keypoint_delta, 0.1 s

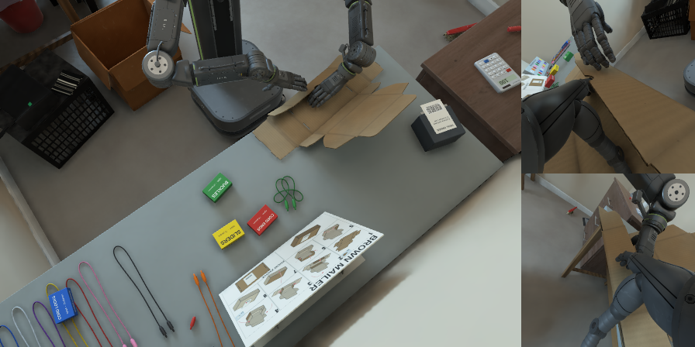R 99 1135 728, 4 100 0, 99 -4 15, 81, tips 12 -31 89, 18 110 90, 3 111 91, -12 112 87, -26 105 70. L 250 1162 721, -1 100 -1, 85 2 53, 81, tips 9 31 89, 18 -110 90, 3 -112 90, -11 -111 87, -26 -105 69. Base. Camera 1939, 1 94 33, 100 -1 0

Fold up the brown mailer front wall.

R501501500499500500499501500t500500500i500500500m500499500r500498502l499501500 L498508501500499502500500503t509495504i500500500m504507504r500500500l500500500 B500500500
